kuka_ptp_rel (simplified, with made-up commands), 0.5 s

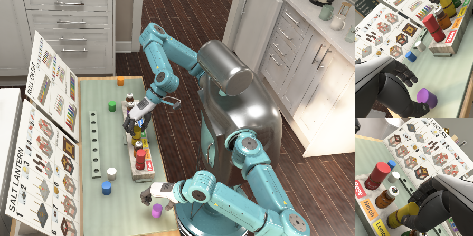R joints 138 13 -92 111 79 -77 82, 488 53 124, 6 2 -100, 94 34 6, 24, tips 16 26 124, 22 65 125, 4 66 126. L joints 102 96 -65 129 100 -64 5, 455 339 73, 6 -4 -100, -86 51 -7, 49, tips 15 -15 124, 21 -79 126, 4 -79 125. Torso joints 135. Base. Camera 641 880 996, -25 -69 -68, -97 22 13

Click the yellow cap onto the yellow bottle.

R: PTP_REL {A1 -0.30, A2 -0.01, A3 -0.24, A4 0.29, A5 -0.46, A6 0.12, A7 0.35}
R: GRIP(30.9)
R: SET_thumb({thumb_x -1.0, thumb_y -20.5, thumb_z 5.2})
R: SET_index({index_x 0.8, index_y 12.8, index_z 3.2})
R: SET_middle({middle_x -0.4, middle_y 11.2, middle_z 3.0})
L: PTP_REL {A1 -3.07, A2 1.49, A3 -2.83, A4 1.62, A5 -2.87, A6 5.10, A7 -0.41}
L: GRIP(30.3)
L: SET_thumb({thumb_x 0.1, thumb_y -6.1, thumb_z 0.1})
L: SET_index({index_x 0.4, index_y 8.9, index_z 0.1})
L: SET_middle({middle_x 0.0, middle_y 7.7, middle_z 0.0})
